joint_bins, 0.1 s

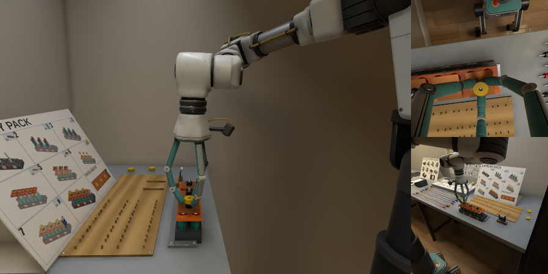R joints 73 57 -103 134 65 -78 28, 396 -192 96, 0 0 -100, 61 79 0, 19, tips 0 -13 201, 15 7 202, -13 12 203. Torso joints 514. Base. Camera 405 304 351, -8 -98 -21, -100 7 5

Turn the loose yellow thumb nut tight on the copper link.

124 128 133 128 128 126 170 6 128 128 128 128 128 128 128 128 128 128 128 128 128
